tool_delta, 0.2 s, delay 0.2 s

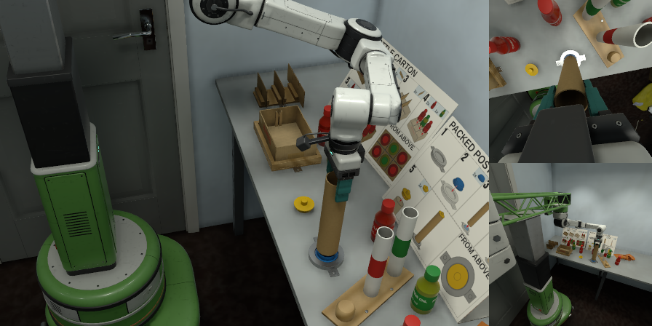R 216 905 945, 0 100 0, 21 0 -98, 53. Base. Camera 1148, 0 66 75, 100 -1 0

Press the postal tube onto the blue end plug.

R500500507500500500490 B500500500
